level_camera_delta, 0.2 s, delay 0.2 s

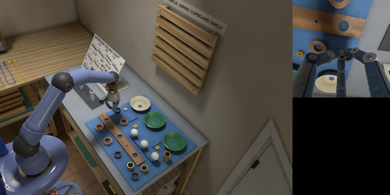R -120 1094 998, 0 100 0, -29 0 96, 14, tips 0 -13 145, 14 7 146, -14 8 146. Base. Camera 1200, 6 70 71, 100 -8 0

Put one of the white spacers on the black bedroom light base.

R411474586500451500486t500511495i486493492m514492492
